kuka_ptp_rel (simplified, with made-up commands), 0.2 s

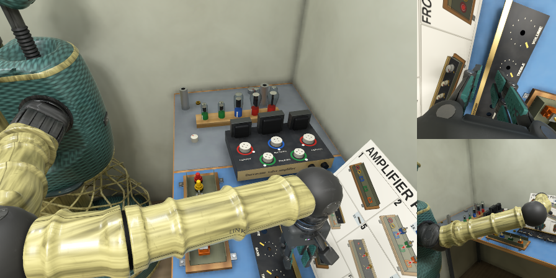R joints 136 64 36 90 -71 -79 -73, 728 -589 64, -1 0 -100, -100 3 1, 30. Torso joints 512. Base. Camera 526 -875 685, 5 76 -64, 99 -11 -5

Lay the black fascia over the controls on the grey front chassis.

PTP_REL {A1 -0.32, A2 -0.01, A3 -0.26, A4 0.07, A5 -0.09, A6 0.57, A7 0.01}
